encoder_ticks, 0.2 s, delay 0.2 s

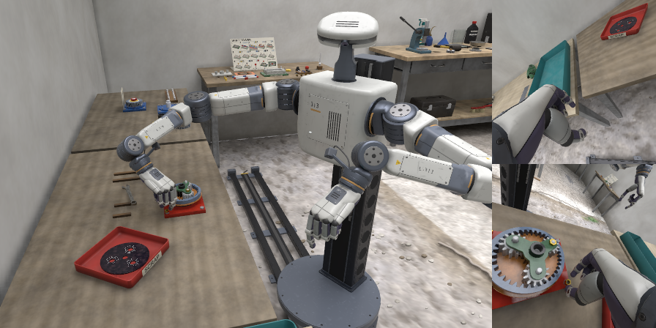R joints 83 40 -95 53 -52 86 77, 599 -278 44, 0 0 -100, -38 93 0, 9, tips 15 29 124, 15 64 125, 6 44 74, -10 40 66, -21 39 60. L joints 64 72 -55 126 65 -75 43, 495 276 163, 0 0 -100, -99 17 0, 32, tips 15 -14 124, 15 -79 126, 6 -43 74, -9 -40 66, -21 -39 60. Torso joints 613. Base. Camera 1109 682 705, -61 -67 -44, -74 67 -1
2994,2498,964,2656,1459,3029,2922,9,15,29,124,15,64,125,6,44,74,-10,40,66,-21,39,60,2771,2862,1422,3480,2782,1198,2532,32,15,-14,124,15,-79,126,6,-43,74,-9,-40,66,-21,-39,60,613,0,0,2048

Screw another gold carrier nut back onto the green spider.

2979,2523,963,2692,1459,2961,2991,10,15,29,124,15,64,125,6,44,74,-10,40,66,-21,39,59,2771,2862,1422,3480,2782,1199,2531,32,15,-14,125,15,-79,126,6,-43,74,-10,-40,66,-21,-39,60,613,0,0,2048
